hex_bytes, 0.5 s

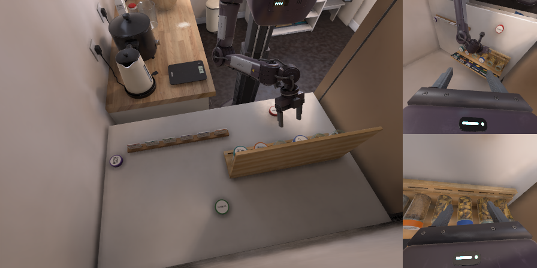R 360 729 475, 20 85 -48, 92 0 39, 82. L 430 319 685, -40 76 -51, 82 54 17, 80. Base. Camera 862, -4 87 50, 100 4 0

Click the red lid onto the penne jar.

DD09467406247275194098037F880480080080045D800800800
